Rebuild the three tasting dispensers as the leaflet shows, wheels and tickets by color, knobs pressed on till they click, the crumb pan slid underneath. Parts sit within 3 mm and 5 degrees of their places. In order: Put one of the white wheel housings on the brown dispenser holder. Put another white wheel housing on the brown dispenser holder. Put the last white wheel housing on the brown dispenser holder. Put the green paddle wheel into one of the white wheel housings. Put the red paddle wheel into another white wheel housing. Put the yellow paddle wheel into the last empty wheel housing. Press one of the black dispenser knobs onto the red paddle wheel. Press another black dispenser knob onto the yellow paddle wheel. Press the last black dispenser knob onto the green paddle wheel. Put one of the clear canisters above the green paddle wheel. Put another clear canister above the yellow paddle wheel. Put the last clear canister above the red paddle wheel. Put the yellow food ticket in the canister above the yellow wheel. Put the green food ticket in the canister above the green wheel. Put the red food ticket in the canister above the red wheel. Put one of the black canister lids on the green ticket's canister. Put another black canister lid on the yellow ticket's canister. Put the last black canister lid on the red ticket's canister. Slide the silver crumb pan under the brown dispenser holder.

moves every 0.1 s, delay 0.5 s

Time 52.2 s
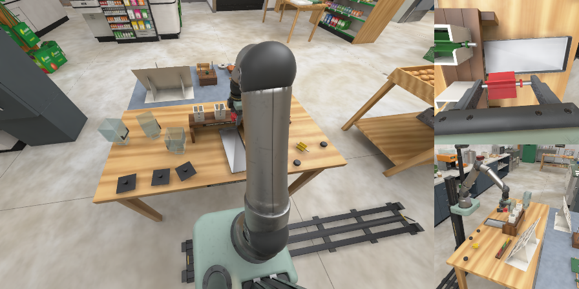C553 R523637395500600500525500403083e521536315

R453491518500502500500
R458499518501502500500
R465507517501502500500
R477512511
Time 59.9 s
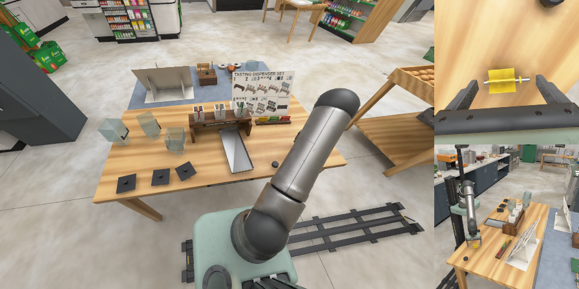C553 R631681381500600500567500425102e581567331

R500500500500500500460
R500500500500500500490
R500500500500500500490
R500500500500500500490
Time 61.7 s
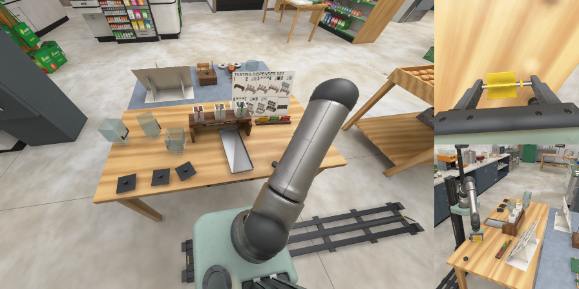C553 R623672383500600500563500422083e574559329

R456475514499506500500
R455475513499506501500
R454476513500505501500
R453478513500505500500
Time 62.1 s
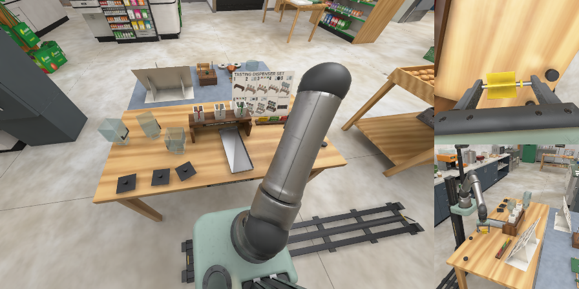C553 R603656389501600501555500416083e560549327

R453480514500506500500
R453481514500506500500
R452481514500505500500
R451483514500505500500
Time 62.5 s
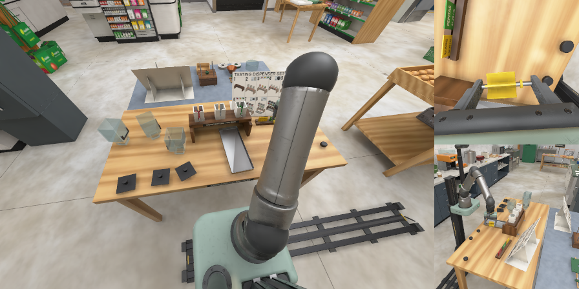C553 R585646394500600500547500412083e548543324

R451485515500506500500
R451486515500506501500
R450488514500505501500
R450490514501505500500
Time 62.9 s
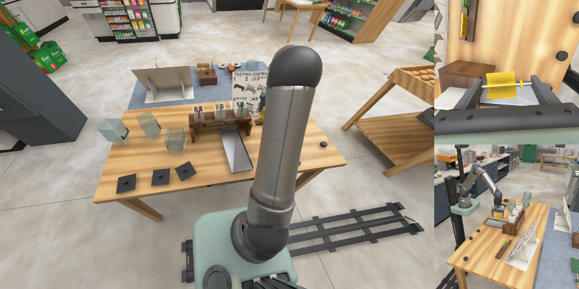C553 R562635400501600500539500408083e538540322

R450492515501506500500
R450495515500506500500
R450499515500506500500
R453503514500505500500
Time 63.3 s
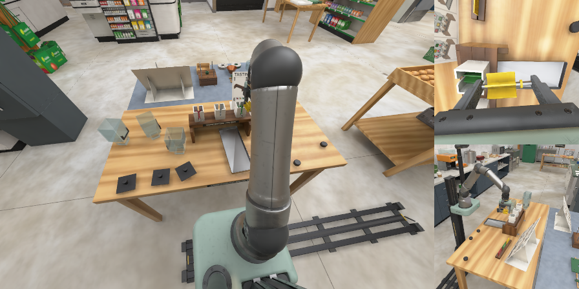C553 R540629407500600500530500405083e529540322

R465507510500504500500
R478511507501503501500
R490507503
R497502501500500500500
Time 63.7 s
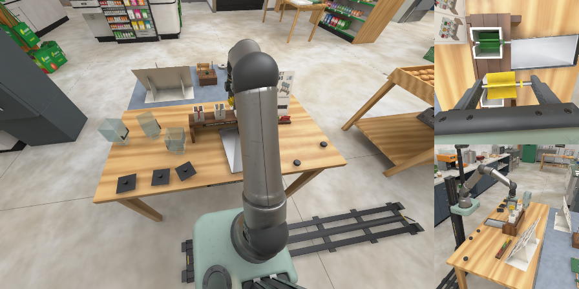C553 R520626412501600500523500403083e519543325

hold
hold
R501505499
R501510499
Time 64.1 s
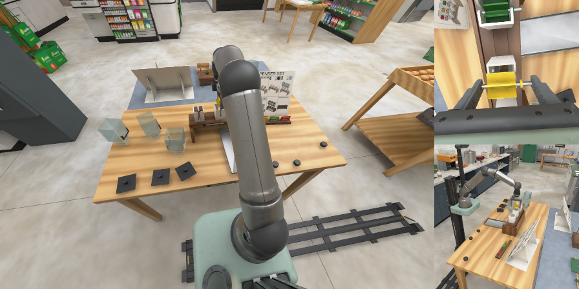C553 R504629417500600501516500401083e512549329

R500514500
R500515500501500499500
R500518500
R500520500500500500500
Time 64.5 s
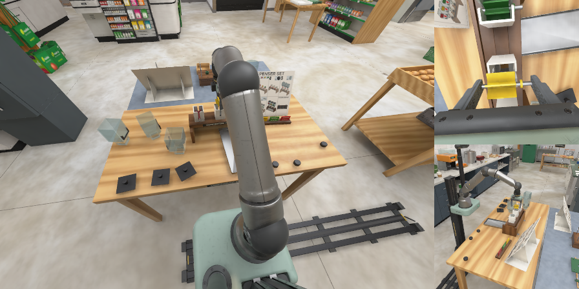C553 R503629417500600500516500401083e512549329

R500521500
R501521500
R500520499
R500516500
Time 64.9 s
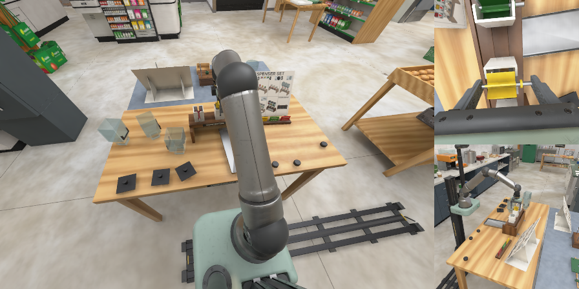C553 R503636417501600501516501401083e511550330

R500509500
R500503500
hold
hold
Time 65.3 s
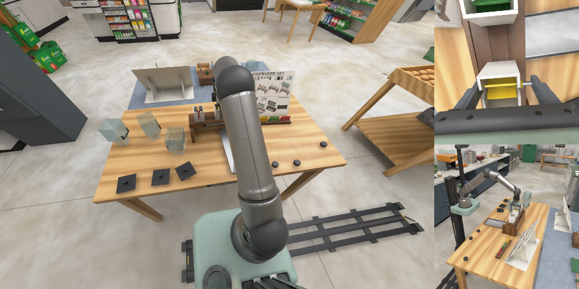C553 R504645417501600500516500401083e511553332

R500500500500500500511
hold
hold
hold
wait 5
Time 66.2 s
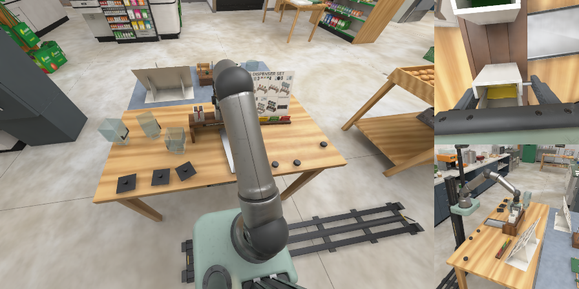C553 R503649417501600501516501401083e510554334

hold
R500488500
R500474499
R502461498500498500500
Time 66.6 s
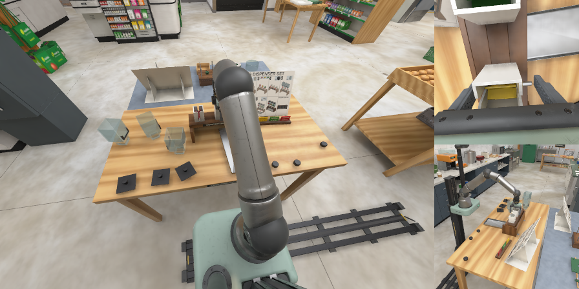C553 R503649417501600501516500401094e510554334

R505455496500495500500
R512460490500494500500
R520471483500494500493
R530484476499494500500
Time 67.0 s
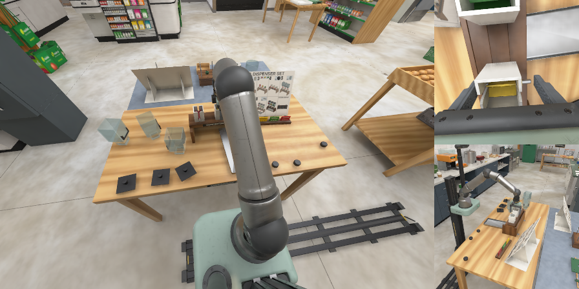C553 R503645417501600501516500401094e510554333

R537495470499493500492
R539505467500492500500
R538512467500492500492
R537517468499492500500
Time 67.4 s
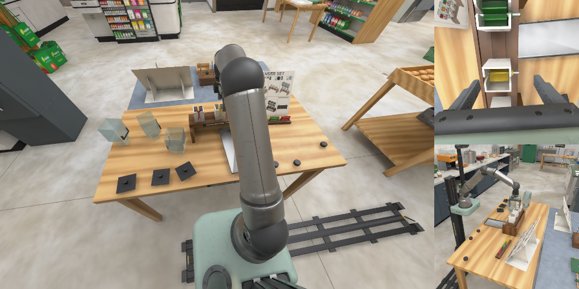C553 R507628413501600501523501403092e513547327

R537519469499492500493
R537521470499493500500
R536522470500493500492
R536523470500492500500
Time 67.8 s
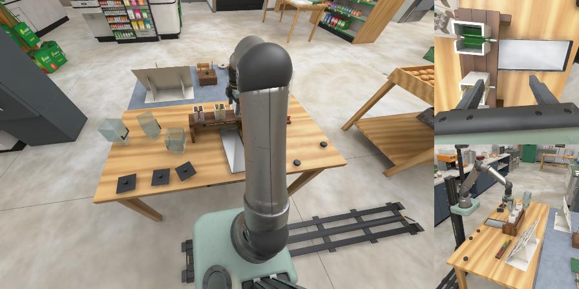C553 R521626402501600501533501405079e521537316

R535524470500492500500
R535526471499492500500
R535527471499492499500
R534527472500493499500
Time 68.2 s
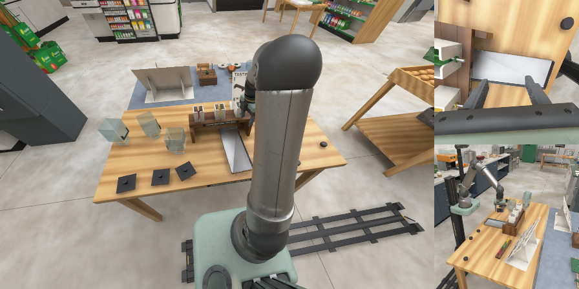C553 R540636387500600500545500411056e528532310

R533527472500493500500
R533529472500492500500
R533531473500492500500
R531531474500493500500
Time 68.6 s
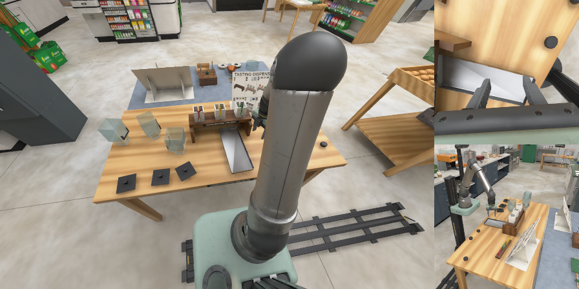C553 R556647374500600500556500417056e534530307

R528531476500493500500
R520527483500494500500
R512521490500496500500
R505512495
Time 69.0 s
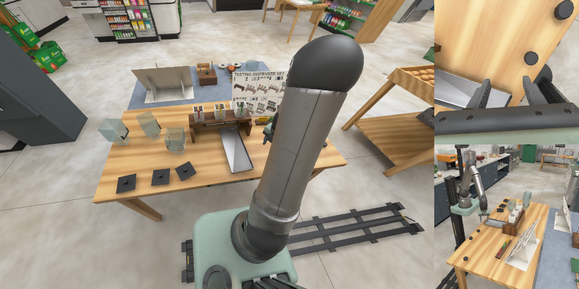C553 R571660361500600500565500424056e542532309

hold
hold
hold
R501512500
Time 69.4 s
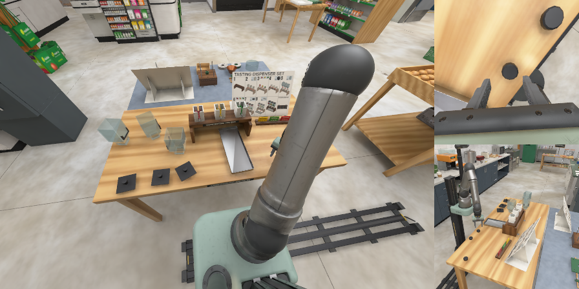C553 R581673352500600500572501431056e552536313

R501524500500499499500
R501526501
R500521500500500500500
R500512500
hold
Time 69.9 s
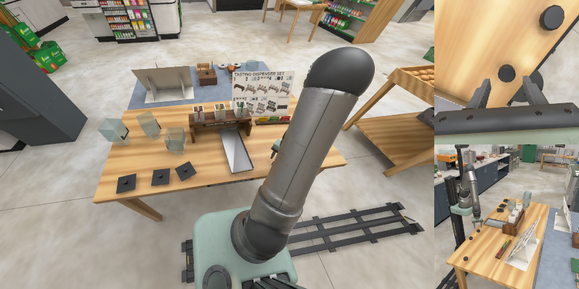C553 R582675352500600500573500432056e555538315

R499500500
R500500500500500500460
R500500500500500500460
R500500500500500500460
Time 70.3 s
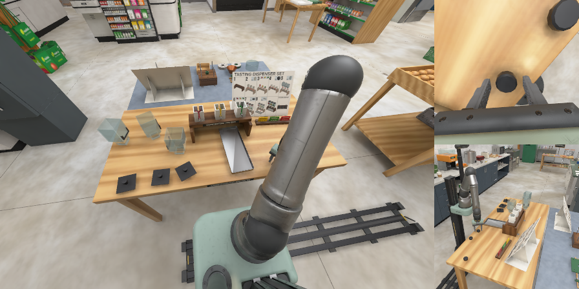C553 R582685352500600500574500432056e559544322

R500500500500500500490
R500500500500500500490
R500500500500500500490
hold
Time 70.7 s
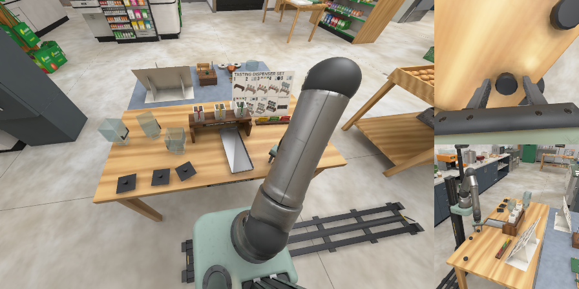C553 R582686352500600500573500432045e559545322

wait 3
R499492502502499498500
R498483504505498495500
R492481508508497491500
R488483514511496488500
R484484517512496486500
R481486516513496486500
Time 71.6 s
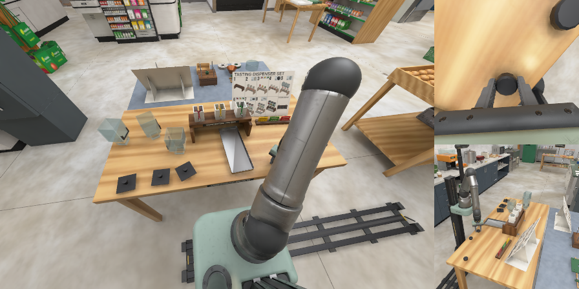C553 R582686352500600500573500432037e559545322

R479488517512496486500
R479488517512495486500
R477488517513495486500
R476489517513496486500
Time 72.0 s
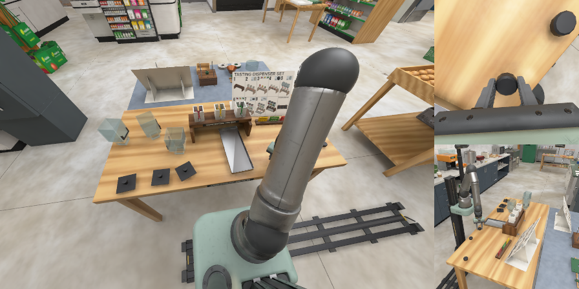C553 R579678355512598512576498435037e549538318

R473489517512495486500
R470488517513494487500
R468487517514494488500e447515493
R465487517514494488500e447518490
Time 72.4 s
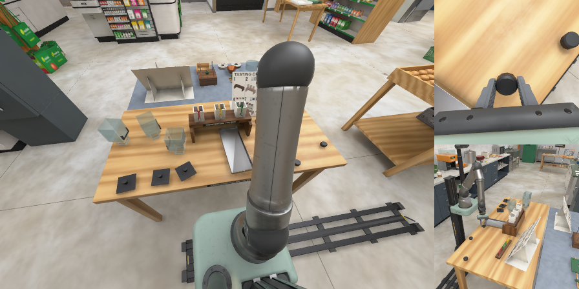C553 R570673363531590532580494440037e528537317

R459487517514493489500
R456487517514492491500
R452487517515490494500
R449487516515489497500
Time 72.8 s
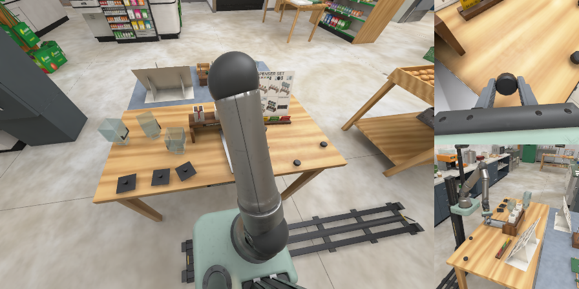C553 R558667370544574551583489445037e505541316

R449487514514488500500
R448488512513487502500
R450489510512486504500
R453490508512486506500
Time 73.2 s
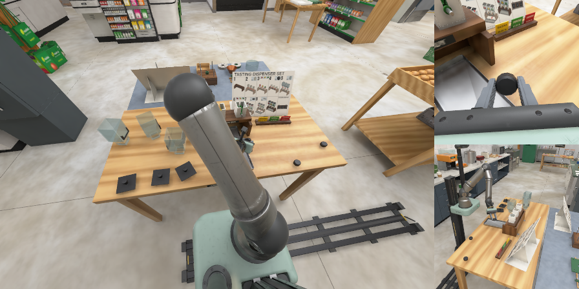C553 R541661378548553570586487451037e484548310

R455491506511486507500
R457491505511486508500
R459491503511486508500e489510499
R460491503511486508500e488512499
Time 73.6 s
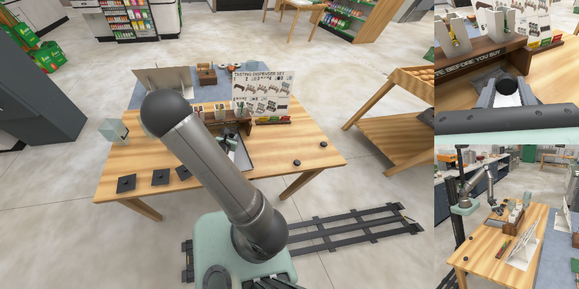C553 R521656383536538585593494463037e475552304

R461491503511487508500
R465492504511488508500
R474494506509490506500
R484496507506493504500
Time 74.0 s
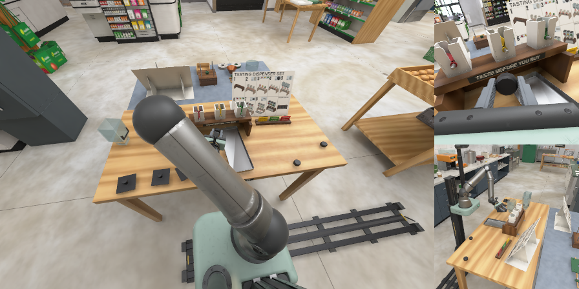C553 R498651387512522597599510486037e472554303

R493498505
R498500502501499501500
hold
R501500500
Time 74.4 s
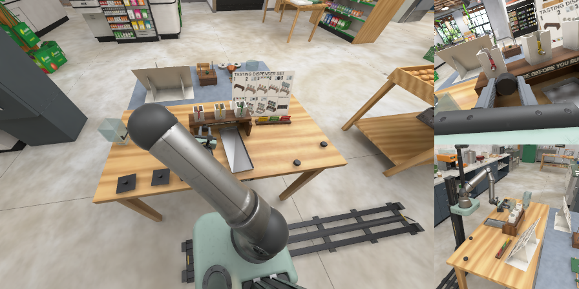C553 R481647388490506599597523508037e467559303

R500500501
R498500510
R497500519
R497500523
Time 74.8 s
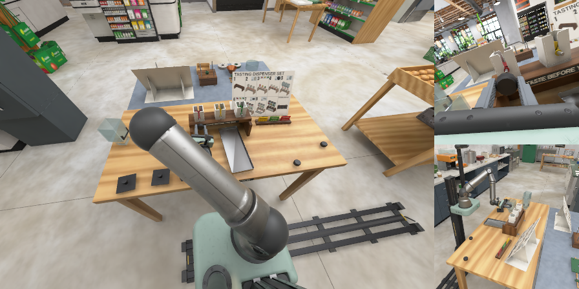C553 R476646390484500599595526516037e465562305

R497500521
R497500519
R497500516
R498500513
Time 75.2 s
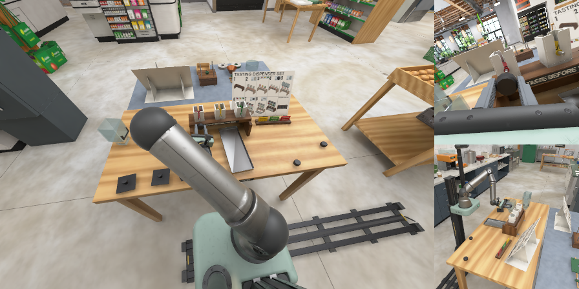C553 R476646392484499599595526516037e466563306

R499499510500500499500
R499500506
hold
hold
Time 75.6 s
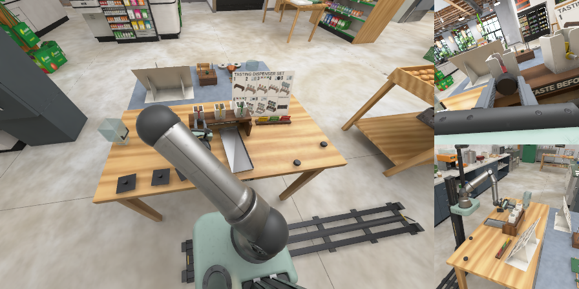C553 R474646401484499599595526516037e467564309

R500501501
R500501497
R501501495
R501500494
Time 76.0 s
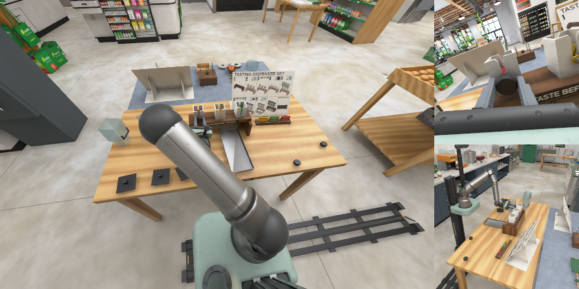C553 R474646405484500599596525516037e467565311

hold
R500500498
Re497501497
hold
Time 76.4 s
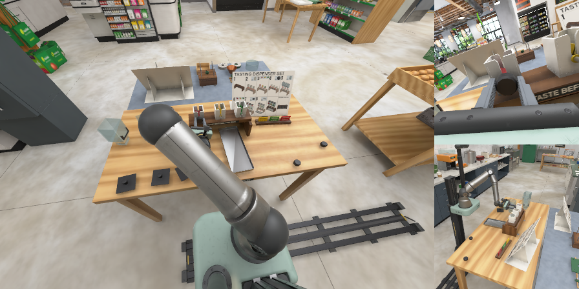C553 R474646403484500599596525516037e467564310

hold
R499500501
R499500504500500500510
R500500503500500500509
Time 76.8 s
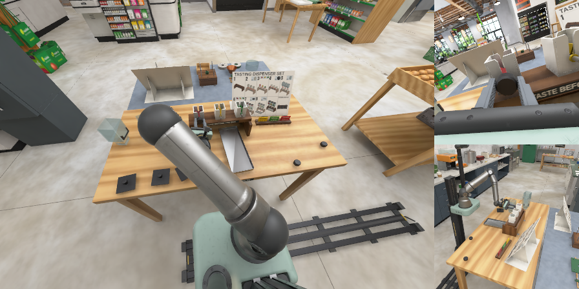C553 R474646403484500599596525516037e467564310

hold
R500501500
hold
hold
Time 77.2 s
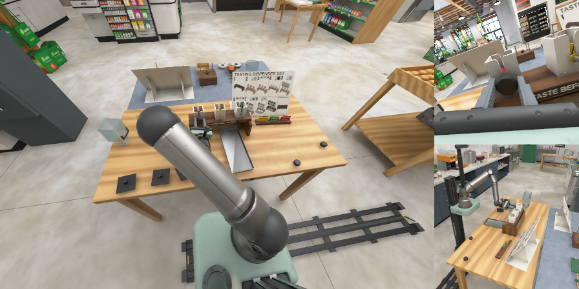C553 R474646403484500599596525516037e466565310

hold
R502500487
R506500476499501500500
R515501476496504497500
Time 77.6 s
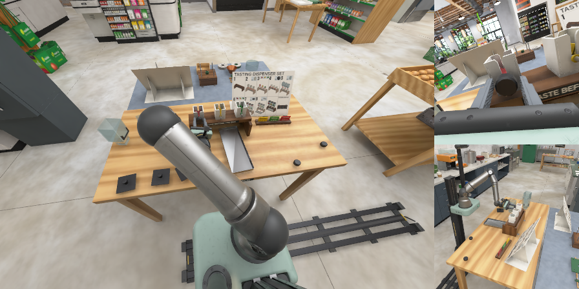C553 R474646404484500599596525516046e467565310

R524504483493508493500
R535505489491510491500
R543505492490511491500
R548506494490513490500
R548507495489513490503e508490498
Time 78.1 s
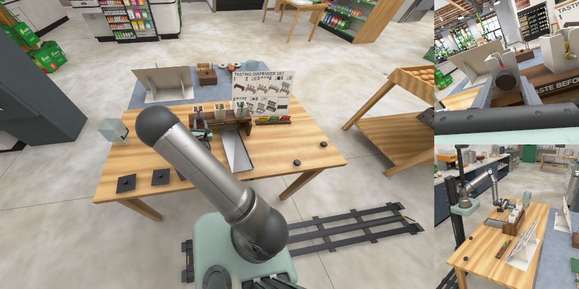C553 R475646399484500599596525515046e466564308

R549506495489513490500
R552506494489513490504
R555507493489513491500
R556507492488512492500
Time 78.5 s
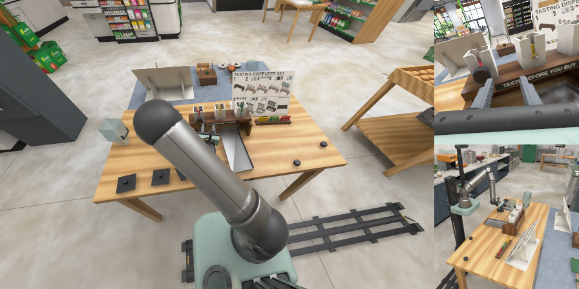C553 R490648393499514599599514499046e470557305

R557508490488511494500
R558508489488511496503
R557507489487510498500
R555508487486509499500
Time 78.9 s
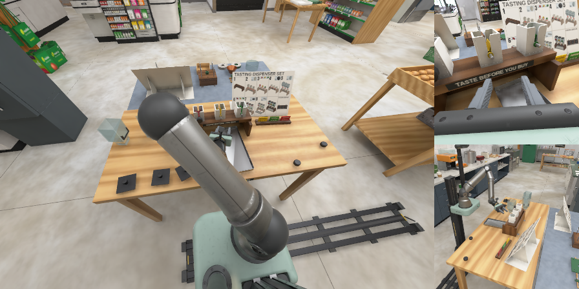C553 R509651391519527595598498481051e474553306

R555509485486508502500
R554509485486507505500
R553509484485506507500
R550510483484505509503
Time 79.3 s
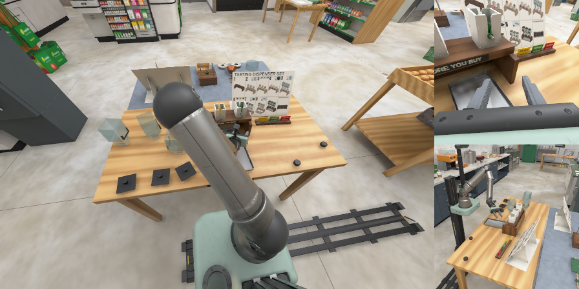C553 R538655386540541582592482464054e481551311

R546510482485505511500
R542509482485504512500
R536508484487503511500
R530507486489503510500
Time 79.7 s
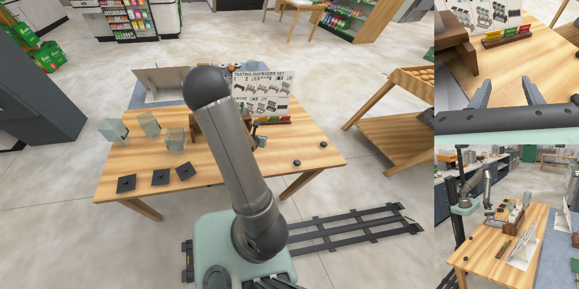C553 R562659380548558566587476458054e497545318

R526506487490502510500
R525505487490502510500
R524505487491502509500
R524506487491502510500
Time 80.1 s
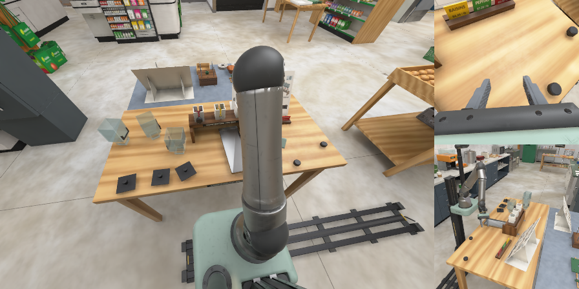C553 R583663373541578546588479457057e523538319

R527508484489503512500e550508486
R529510481487503514500
R526511481487503514500
R522512483489503512500
